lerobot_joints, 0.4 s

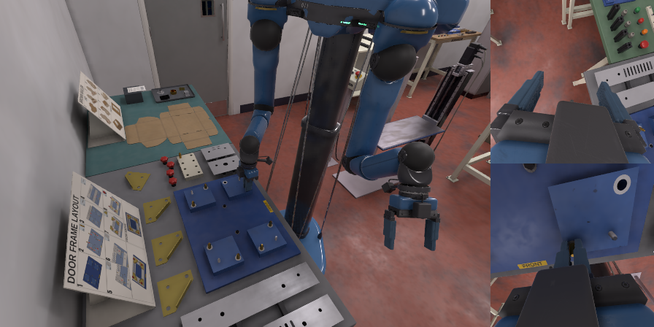R joints -23 -22 120 0 -98 53, 281 -132 53, 0 0 -100, -50 -87 0, 10. L joints 37 -3 141 1 -103 -1, 394 446 288, 48 34 -81, 57 -82 0, 94. Torso joints 804. Base. Camera 956 311 861, -63 -43 -64, -58 81 3
{"right_j1.pos": -22.7, "right_j2.pos": -22.2, "right_j3.pos": 120.4, "right_j4.pos": -0.2, "right_j5.pos": -98.2, "right_j6.pos": 52.8, "right_grip.pos": 11, "left_j1.pos": 36.9, "left_j2.pos": -2.6, "left_j3.pos": 141.4, "left_j4.pos": 1.2, "left_j5.pos": -102.8, "left_j6.pos": -1.5, "left_grip.pos": 100, "t1.pos": 803.6, "forward.pos": 0.0, "left.pos": 0.0, "turn_left.pos": 0.0}

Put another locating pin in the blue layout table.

{"right_j1.pos": -22.6, "right_j2.pos": -22.1, "right_j3.pos": 119.6, "right_j4.pos": -0.2, "right_j5.pos": -97.4, "right_j6.pos": 52.7, "right_grip.pos": 0, "left_j1.pos": 36.8, "left_j2.pos": -2.5, "left_j3.pos": 141.3, "left_j4.pos": 1.1, "left_j5.pos": -102.8, "left_j6.pos": -1.4, "left_grip.pos": 100, "t1.pos": 803.5, "forward.pos": 0.1, "left.pos": 0.1, "turn_left.pos": 0.0}
